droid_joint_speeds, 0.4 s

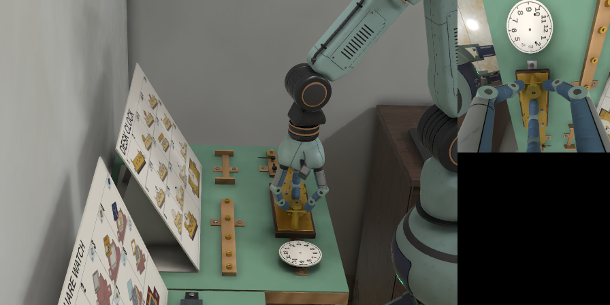R joints -11 -5 136 -3 38 46, 280 55 882, 0 0 -100, 84 -54 0, 36, tips 0 -26 147, 23 13 146, -23 13 147. Torso joints 166. Base. Camera 470 1387 1687, -3 -89 -46, -100 2 4

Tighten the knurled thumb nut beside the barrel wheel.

[-0.01, 0.01, -0.01, -0.01, 0.02, -2.17, 0.75, 0.000, 0.000, 0.000, 0.000, 0.000, 0.000, 0.000, 0.000, 0.000, 0.000, 0.000, 0.000, 0.000]
